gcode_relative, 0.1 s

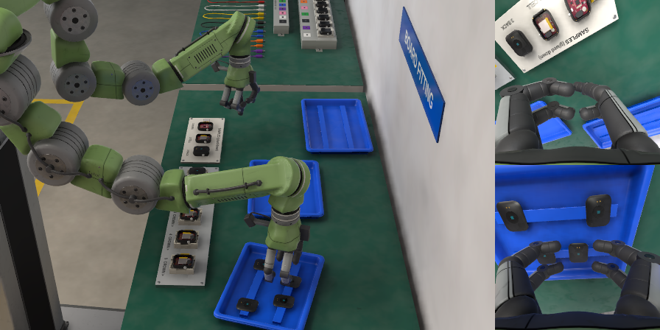R 633 -182 837, 0 0 -100, 21 98 0, 42, tips 18 -29 131, 18 29 130, -18 29 131, -18 -30 131. L 463 413 900, 0 0 -100, 41 91 0, 0, tips 0 0 147, 18 -11 108, -18 -11 108, -18 12 108. Base. Camera 687 -1335 1883, -10 83 -55, 99 11 0

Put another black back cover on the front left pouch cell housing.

T1 G91 G1 X-0.7 Y1.2 Z-6.0 A0.0 B0.0 C0.0 S41.7
